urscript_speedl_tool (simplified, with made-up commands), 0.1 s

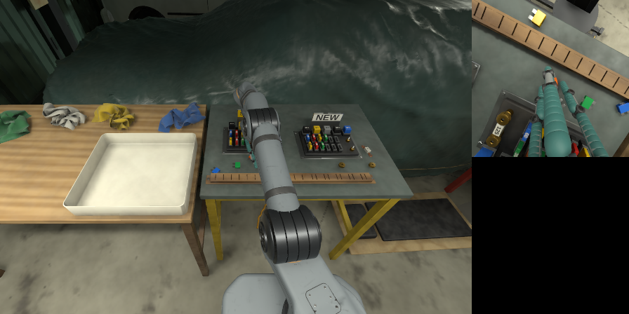R 113 728 605, 26 92 -31, -36 -20 -91, 44. Base. Head 0 49. Camera 754, 0 75 66, 100 0 0

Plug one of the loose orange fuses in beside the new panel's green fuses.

speedl(in_tool([-0.006, -0.003, 0.017, 0.00, 0.00, 0.00]), a=5)
rq_move(167)
set_base([0.000, 0.000, 0.00])
set_head([0.00, 0.00])
